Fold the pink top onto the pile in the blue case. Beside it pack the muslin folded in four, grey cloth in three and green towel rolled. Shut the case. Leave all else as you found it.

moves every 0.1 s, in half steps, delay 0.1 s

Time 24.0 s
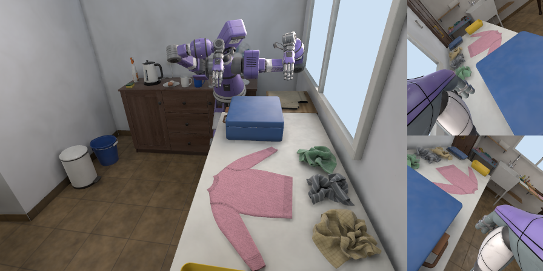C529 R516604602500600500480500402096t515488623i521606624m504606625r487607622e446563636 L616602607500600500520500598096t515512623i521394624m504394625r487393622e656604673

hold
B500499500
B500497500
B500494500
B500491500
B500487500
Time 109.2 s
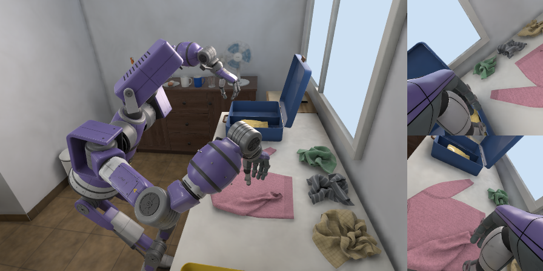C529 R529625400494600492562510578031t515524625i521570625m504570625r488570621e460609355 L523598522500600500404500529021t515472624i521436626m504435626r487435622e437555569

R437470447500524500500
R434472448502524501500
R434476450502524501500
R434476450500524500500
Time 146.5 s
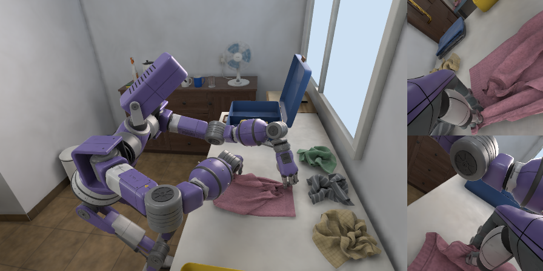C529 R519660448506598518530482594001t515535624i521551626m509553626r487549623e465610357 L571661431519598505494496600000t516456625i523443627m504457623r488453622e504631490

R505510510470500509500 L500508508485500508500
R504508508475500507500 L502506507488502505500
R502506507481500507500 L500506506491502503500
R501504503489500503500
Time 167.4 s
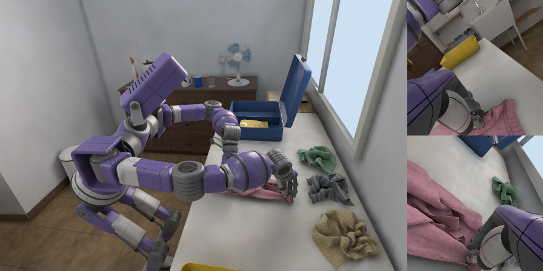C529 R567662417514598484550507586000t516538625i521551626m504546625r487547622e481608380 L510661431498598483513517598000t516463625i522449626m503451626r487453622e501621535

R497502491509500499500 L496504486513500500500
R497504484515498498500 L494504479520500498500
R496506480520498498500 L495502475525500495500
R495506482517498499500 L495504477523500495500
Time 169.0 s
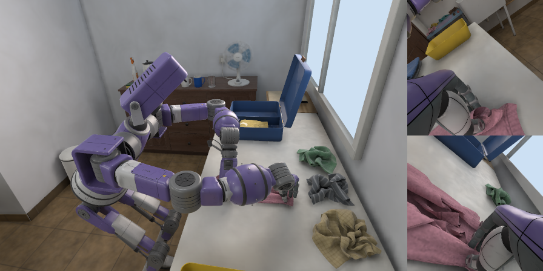C529 R566663415515599500549492587024t515528624i521566625m504567625r487563622e478614376 L509662428500600504513496599023t515472624i521433625m503435625r487436622e506615522

R504500508t500498500i500502500r500505500 L500500506t500502500i500499500
R505500506m500499500 L502500507r500498500
R503500505499500502500t500501500 L502500507t500499500
hold
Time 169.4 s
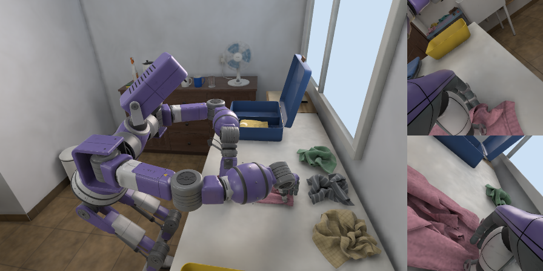C529 R567663416515599500549493587027t515526624i521568625m504568625r487568621e479614378 L509662429500600504513496599027t515474624i521432625m504432625r488432621e506615524

R501500503
hold
hold
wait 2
R501476504t500494500i500506500m500506500r500506500e498480499 L501476503502500501500t500506500i500495500m500495500r500494500
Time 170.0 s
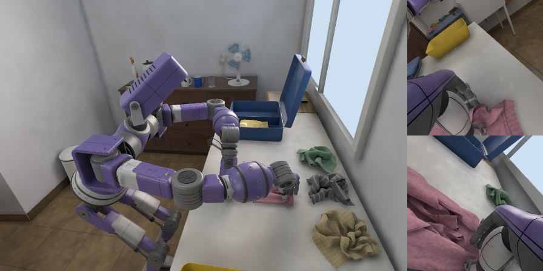C529 R567663416515599500549493587027t515526624i521568625m504568625r487568621e480614378 L509662429500600504513495599026t515474624i521432625m504432625r488432622e506615524

R502452507t500493500i500507500m500507500r500507500e503468503 L502450507t500507500i500493500m500494500r500493500e499466504
R500430506500502500500e499460502 L502430515500494500500m500495500
R493424502501506504500i500502500e493458496 L502426528501488498500
R473428494500512508500e485448474 L499436544500478500500
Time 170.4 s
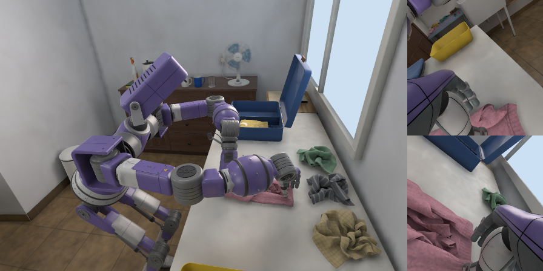C529 R567653417515599500550493587040t515520624i521574625m504574625r487575621e479606378 L510652432500600505510495599039t515480624i521426625m504426625r488426622e505608527

R452434485498516512500e469448453 L497446558502472501500
R436440478498518514500e459448443 L494454565500470500500
R428454475498516514500 L493464569500472500500
R422456476500516515500 L495468570500472500500
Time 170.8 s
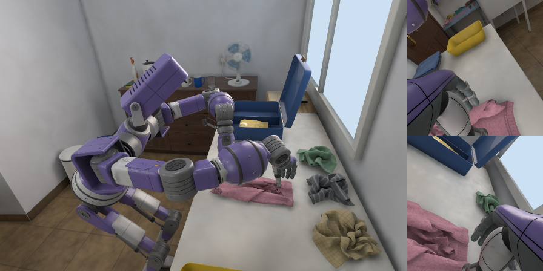C529 R557639414506600497560499580040t515519624i521574625m504575625r487575621e472595367 L509641443500600505491495599040t515480624i521425625m504426625r488425622e499602540

R415468476500516515500 L496474568502472501500
R414472480498518512500e441464448 L498472560504472501500
R411476483497520510500e436464451 L502472555504474501500
R410482487498520508500e435470454 L501476551505476504500
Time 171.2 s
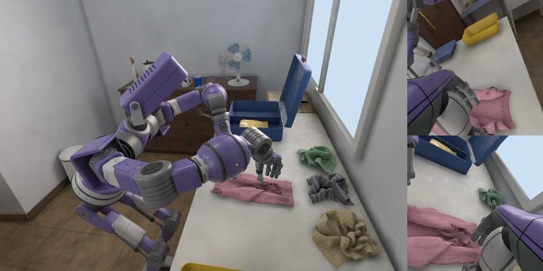C529 R539633409497600496569505572040t515519624i521574625m504575625r487575621e459588356 L508635457498600506471494596040t515480624i521425625m504426625r488425622e492600551

R411484489498520508500e436480457 L502478547505476504500
R408488492496520507500e442498459 L504480541508478502500
R406488494496520505500e447516461 L505482539506478502500
R408492494496520505500e449522463 L504486535505478504500
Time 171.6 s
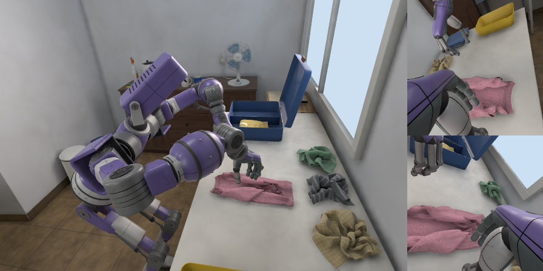C529 R520630407493600494579509561040t515519624i521574625m504575625r487575621e446587347 L509630467495599509456490589040t515480624i521425625m504426625r488425622e487597556

R411494495498518506500e453522469 L503488530505480504500
R425496498498516506500 L505492523506482502500
R444500499498512506500 L504496514504488501500
R468500501 L502500507502494501500
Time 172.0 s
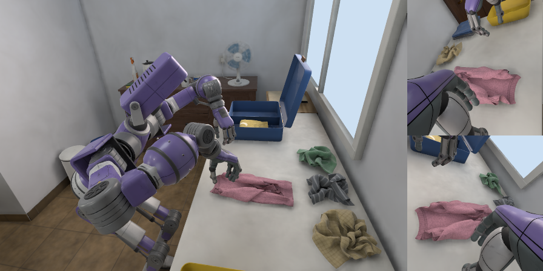C529 R502628406489599494586512550040t515519624i521574625m504575625r487575621e437590341 L509628473492599511444486582040t515480624i521425625m504426625r488425622e485596558

hold
R500500500500500500500
hold
hold
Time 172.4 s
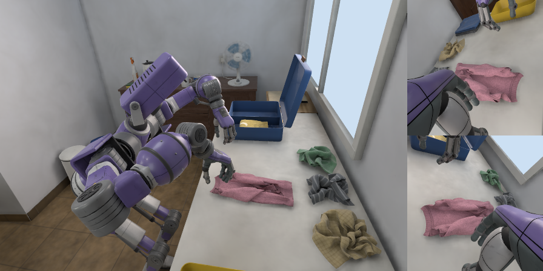C529 R500628406489599493586513549040t515519624i521574625m504575625r487575621e436590341 L510628473492599512443486581040t515480624i521425625m504426625r488425622e485596558

R500510521503504499500 L497510484496496499500
R499522544508508496500 L492524464490492499500
R498538560513512493500 L488540450486488498500
R499550565516514490500 L489550446482486497500
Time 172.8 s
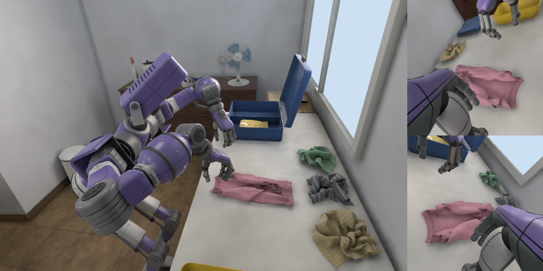C529 R500633414491600499589509545040t515519624i521574625m504575625r487575621e439591342 L508633467492600506438491578040t515480624i521425625m504426625r488425622e487598556

R499560563516516488500 L489562446480484496500e516524490
R501568559518516489500 L490570451478484497500e516528490
R503574545515514492500 L494576460482486498500
R504580535511510493500 L496580467486490498500
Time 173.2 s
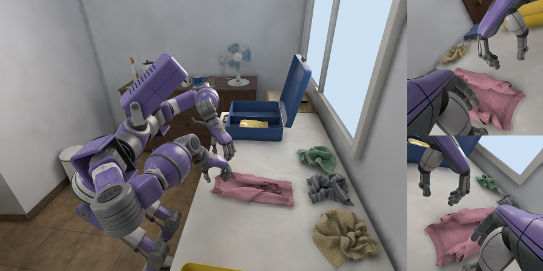C529 R500647426498599511594498535040t515519624i521574625m504575625r487575621e446597344 L507647456494599491430502571040t515480624i521425625m504426625r488425622e491604554

R505570523 L499570477
R505552512 L500552487
R503530503 L501530496
R500512500 L501512498
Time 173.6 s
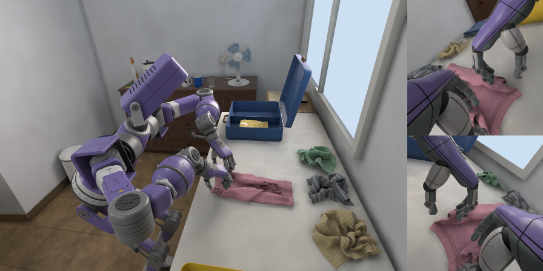C529 R501658430501599513594495533040t515519624i521574625m504575625r487575621e450604345 L506658453495599488429505570040t515480624i521425625m504426625r488425622e493611552

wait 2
R500500500
R500502500 L500502500
R500508500 L500506500
R502514501502500501500 L500514500
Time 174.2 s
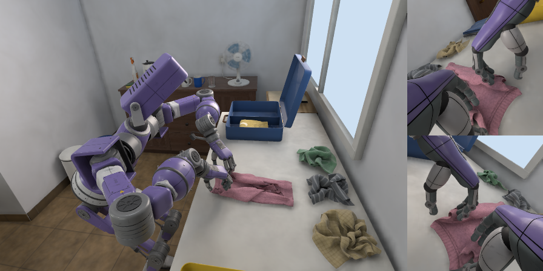C529 R501659430501599513594495533040t515519624i521574625m504575625r487575621e450604345 L507659452495599488429505570040t515480624i521425625m504426625r488425622e493611552

R502520501 L500520500
R500520500 L500522500
R500518500 L500516500500498500500
R500512500 L500512500
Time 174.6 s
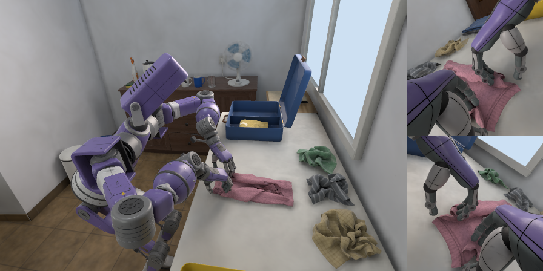C529 R501662430500599514594495533040t515519624i521574625m504575625r487575621e450607345 L507662452495599488429505570040t515480624i521425625m504426625r488425622e493613551

hold
hold
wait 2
R500502500 L500502500
R500504500 L500504500m500499500
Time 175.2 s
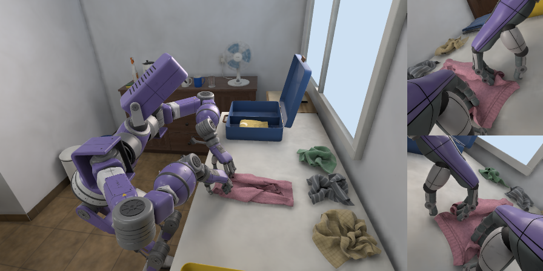C529 R501663430501599514594495533040t515519624i521574625m504575625r487575621e450608345 L506663452496599488428505569040t515480624i521425625m504426625r488425622e493614551

R500506500 L500506500
R500506500 L500506500
Rm501500501 L500506500
R500506500 L500506500499500502500
